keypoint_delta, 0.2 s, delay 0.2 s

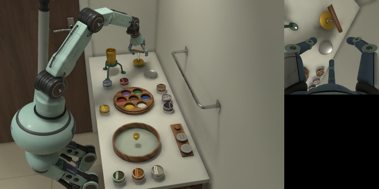R 11 1089 1839, 24 93 29, 95 -28 11, 88, tips 0 -51 147, 45 26 146, -45 26 146. Base. Camera 1247, 1 62 78, 100 -2 0

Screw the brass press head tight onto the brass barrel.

R500500500496502500504499501t500500500i500500500m500501500 B500553500
